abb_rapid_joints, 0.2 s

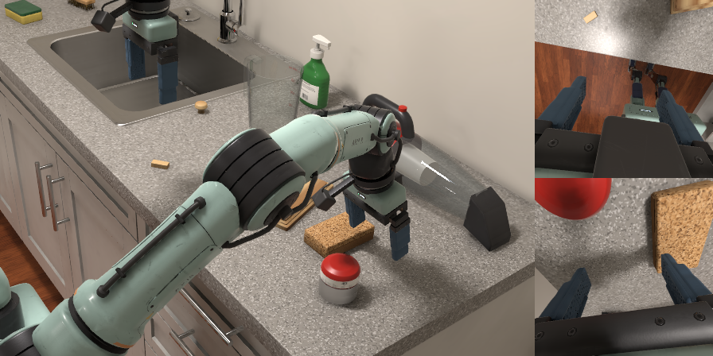R joints -9 43 6 69 -33 57 26, 570 -108 62, 26 0 -97, 0 100 0, 91. L joints -9 4 0 89 -20 87 9, 354 243 242, 0 0 -100, 0 -100 0, 94. Torso joints 339. Camera -166 -738 794, 52 65 -56, 80 -59 5
T_ROB_R: MoveAbsJ [-8.9,43.2,6.5,69.2,-33.1,56.8,25.8], vmax, fine, tool0;
T_ROB_R: g_MoveTo 91.0;
T_ROB_L: MoveAbsJ [-8.5,3.8,-0.2,88.6,-20.5,86.6,8.7], vmax, fine, tool0;
T_ROB_L: g_MoveTo 94.0;
Set_torso [339.1];

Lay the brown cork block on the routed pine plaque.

T_ROB_R: MoveAbsJ [-13.0,42.8,6.4,68.6,-33.2,59.4,29.0], vmax, fine, tool0;
T_ROB_L: MoveAbsJ [-8.5,3.7,-0.2,88.6,-20.5,86.6,8.6], vmax, fine, tool0;
